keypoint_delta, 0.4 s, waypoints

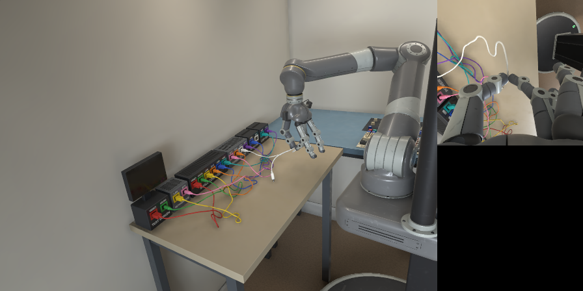R 237 527 1140, 0 100 0, 63 0 -78, 0, tips 0 -17 175, 30 95 176, 0 6 178, -30 101 174. Base. Camera 653, -5 40 92, 99 13 0

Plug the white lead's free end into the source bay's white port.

R551560534504500502501500499t500513495i500501500m500479489r500506496
